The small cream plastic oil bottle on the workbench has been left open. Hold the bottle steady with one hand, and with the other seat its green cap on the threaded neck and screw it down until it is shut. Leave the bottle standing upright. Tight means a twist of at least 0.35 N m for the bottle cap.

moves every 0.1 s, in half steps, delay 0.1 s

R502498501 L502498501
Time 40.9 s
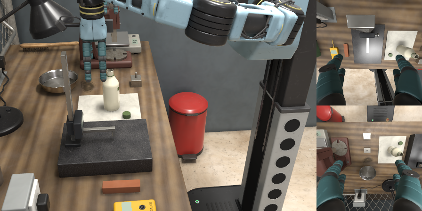C532 R461591573500600500512500401112t519434631i519566631m481566631r481434631e512549629 L462601473500600500488500599112t519566631i519434631m481434631r481566631e530557439

hold
hold
L504500499
R504500499
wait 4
L502498501
hold
R504498501
hold
hold
hold
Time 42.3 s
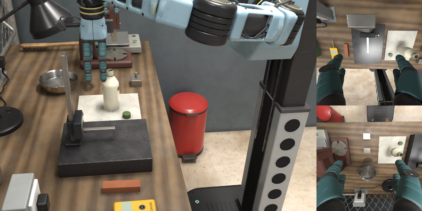C532 R461591573500600500512500401112t519434631i519566631m481566631r481434631e512549629 L462601473500600500488500599112t519566631i519434631m481434631r481566631e530557439

hold
Re489524498
Re484546500
Re476564495
Re475566489
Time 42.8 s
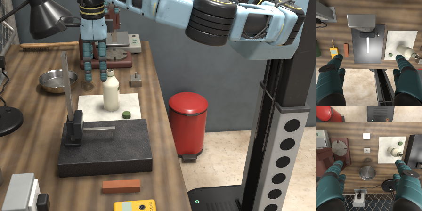C532 R461591572500600500512500401112t519434631i519566631m481566631r481434631e511552629 L462601473500600500488500599112t519566631i519434631m481434631r481566631e530557439

Re476570487
R506504499499498504500t500509500i500491500m500491500r500509500e481568490 L505500505t500490500i500510500m500510500r500490500
R514516491498494511500t500512500i500488500m500488500r500512500 L510500516500498500500t500488500i500512500m500512500r500488500
R528538477497486523500t500511500i500489500m500489500r500511500 L521502536t500489500i500511500m500511500r500489500
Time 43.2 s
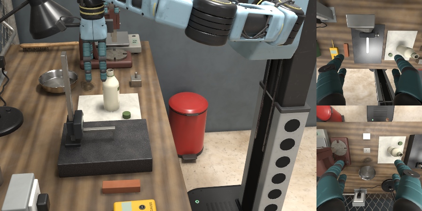C532 R461591572499600500513500401106t519440632i519561632m481561632r481439632e507562628 L462601474500600500488500599105t519560632i519439632m481439632r481561632e530557439

R542566459493474539500t500501500i500499500m500499500r500501500 L533506564500496500500t500489500i500511500m500511500r500489500
R554592442487464552500t500505501i500491501m500491501r500509501 L545510588500494500500t500489500i500511500m500511500r500489500
R562610432482458562500t500501500i500499500m500499500r500501500 L551512603500492500500t500489500i500511500m500511500r500489500
R563622428476454565500t500506500i500491501m500491501r500509501 L554516611500490500500t500489500i500511500m500511500r500489500
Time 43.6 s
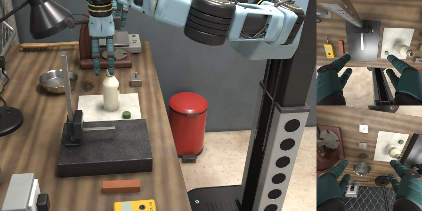C532 R467602566478597495526501403089t519447632i519552632m481552632r481448632e509570634 L467603484500600500486500599077t519546631i519453632m481453632r481548631e530557440

R561628426472452564500t500510501i500485501m500485501r500515501 L555520613500490500500t500495500i500511500m500511500r500489500e481496531
R553634426467450563500t500499499i500501499m500501499r500499499 L557526612500490500500t500496500i500504500m500504500r500496500
R542636426463448562500t500497499i500505498m500505498r500495498 L556534610502492500500t500496500i500504500m500504500r500496500
R534628435461452554500 L550536599502492500500t500495499i500506499m500506499r500494499
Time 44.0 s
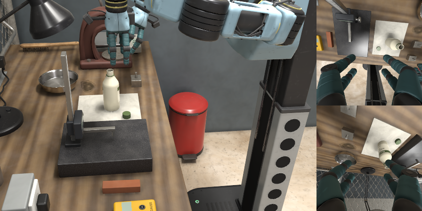C532 R473620555452584476546501411074t519453632i519544633m481544633r481456633e516582643 L474606499500600499481501598060t519538631i519462632m481462632r481538632e527556444

R528600450469462542500e552564529 L538534573t500498500i500502500m500502500r500498500
R522572460476470528500e549568517 L525530547502496500500i500501500m500501500r500499500
R512554471480476521500e567598505 L519526530
R505546470484480518500e596640488 L516526523500498500500
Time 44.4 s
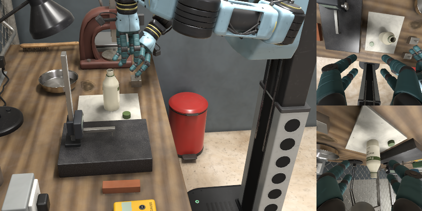C532 R477638545441563449565500424086t519449631i519551631m481551631r481449631e525594647 L480612513500600500477500597054t519535631i519465631m481465631r481535631e523557449

R497546486486486518500e621654474 L513524520500498500500
R492548500487492515500e611622474 L510526516500496500500
R490544509491494512500e584576481 L509524510
R491532506
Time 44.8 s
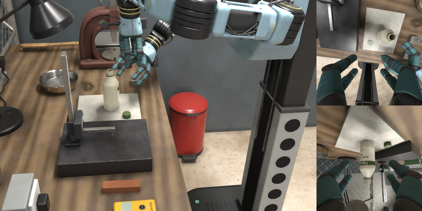C532 R476644542442553439572499431086t519449631i519551631m481551631r481449631e540615645 L482616517500600500476501597054t519535631i519465631m481465631r481535631e522559451

hold
R498508500499500502500
R502502500
L502500500
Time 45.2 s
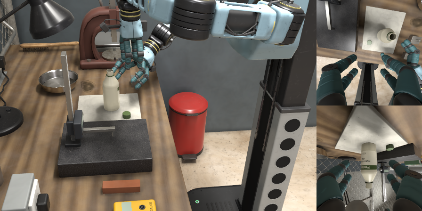C532 R475647542441550437573500432086t519449631i519551631m481551631r481449631e546619644 L482617517500600500475500597054t519535631i519465631m481465631r481535631e522560451

hold
R499502496t500505500i500494500m500494500r500506500
R491512488
R480522476t500505500i500494500m500494500r500506500
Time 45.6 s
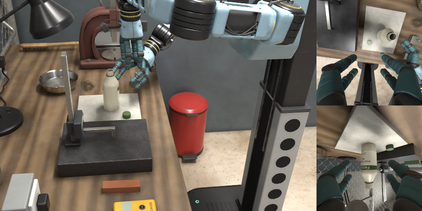C532 R475648542441550437573500432081t519452631i519549631m481549631r481451631e546620644 L482618517500600500475500597054t519535631i519465631m481465631r481535631e521560451

R467530465t500505500i500494500m500494500r500506500
R459532454t500501500i500498500m500498500r500502500
R458528452t500505500i500491500m500491500r500509500
R463522457t500501500i500497500m500497500r500503500
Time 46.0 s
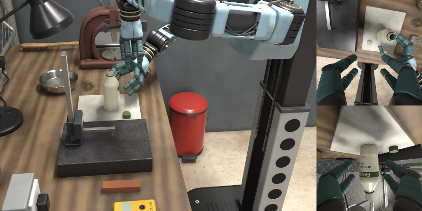C532 R470652537441550437573500432071t519456631i519543631m481543631r481457631e543623638 L482618517500600500475500597054t519535631i519465631m481465631r481535631e521560451

R474514467t500507500i500490500m500490500r500510500e475512463
R483508479t500501500i500502500m500502500r500498500e482506475 L504498499
R491504490t500499500e489502486
Re494500493
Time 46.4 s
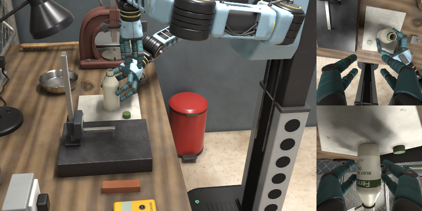C532 R465655531441550437573500432061t519460631i519538631m481538631r481462631e539626631 L482618517500600500475500597054t519535631i519465631m481465631r481535631e521560451

hold
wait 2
Rt500505500i500495500m500495500r500505500
hold
Rt500505500i500495500m500495500r500505500
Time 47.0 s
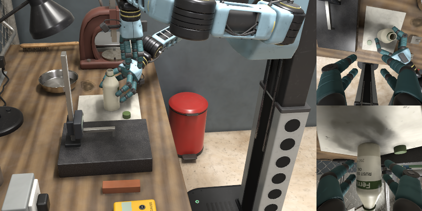C532 R465655531441550437573500432065t519459631i519540631m481540631r481460631e539626630 L482617517500600500475500597054t519535631i519465631m481465631r481535631e522560451

Rt500505500i500495500m500495500r500505500
Rt500505500i500495500m500495500r500505500
Rt500505500i500495500m500495500r500505500
Rt500505500i500495500m500495500r500499500
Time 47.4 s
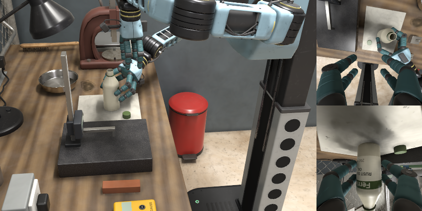C532 R465655531441550437573500432054t519465631i519535631m481535631r481465631e539626630 L482617517500600500475500597054t519535631i519465631m481465631r481535631e522560451

Rt500500499i500495500m500500501r500499500
Rt500504499i500494499m500493499r500507499
Rt500509498i500487497m500485497r500516497
Rt500515497i500480495m500479495r500522495
